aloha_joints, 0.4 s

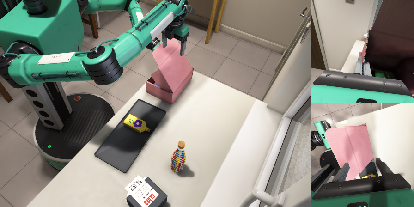R joints 109 6 -91 72 106 -95 1, 620 62 995, 4 1 -100, 91 -41 3, 83. L joints 51 58 -69 126 -8 -47 79, 625 188 841, 93 -31 -19, -31 -95 1, 2. Torso joints 464. Base. Camera 724 -764 1651, -13 61 -78, 97 23 2
[0.888, 1.006, -1.212, 2.201, -0.146, -0.826, 1.384, 0.02, 1.902, 0.106, -1.581, 1.259, 1.848, -1.666, 0.025, 0.75, 0.464, 0.000, 0.000, 0.000]

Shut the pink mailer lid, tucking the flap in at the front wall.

[0.888, 1.002, -1.212, 2.198, -0.142, -0.830, 1.383, 0.04, 1.860, 0.056, -1.603, 1.277, 1.848, -1.640, 0.015, 0.75, 0.464, 0.000, 0.000, 0.000]
